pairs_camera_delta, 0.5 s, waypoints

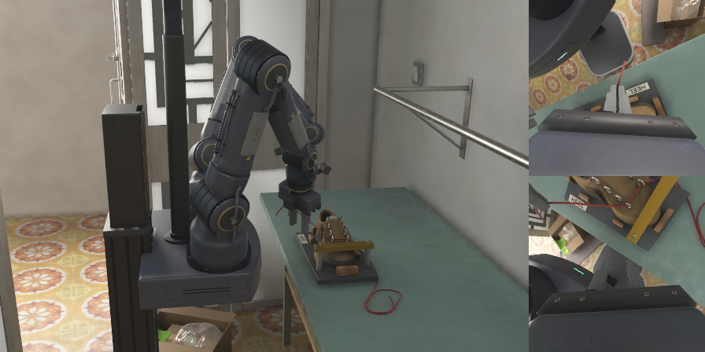R 93 129 1572, 2 81 59, 68 42 -61, 34. L 85 87 1779, -26 95 14, 37 -3 93, 2. Base. Camera 1535, 0 -95 -30

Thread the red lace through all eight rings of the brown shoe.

R: position x=+23 y=+4 z=-14 rotation rx=+0.7 ry=-19.7 rz=-10.1 | L: position x=-21 y=-26 z=+64 rotation rx=+5.3 ry=+20.9 rz=+5.3 grip=-2
